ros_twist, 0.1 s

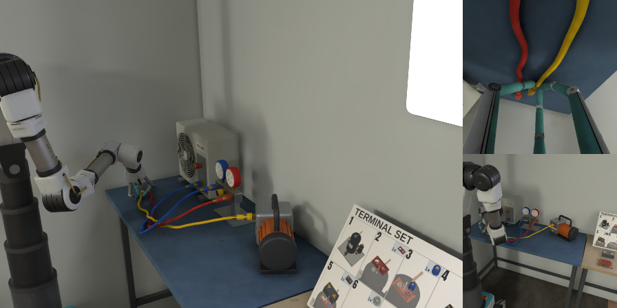R 481 165 13, 24 54 -81, -87 49 7, 4, tips 0 -18 198, 3 1 199, -4 1 200. Base. Camera -146 -1714 815, 47 82 -31, 86 -51 -4

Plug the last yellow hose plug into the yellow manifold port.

twist: {linear: {x: 0.001, y: -0.031, z: 0.116}, angular: {x: 0.01, y: 0.01, z: -0.17}}
gripper: {position: 0.033}
thumb: {thumb_x: 0.000, thumb_y: 0.000, thumb_z: 0.000}
index: {index_x: 0.000, index_y: 0.000, index_z: 0.000}
middle: {middle_x: 0.000, middle_y: 0.000, middle_z: 0.000}
cmd_vel: {linear: {x: 0.000, y: 0.000}, angular: {z: 0.00}}
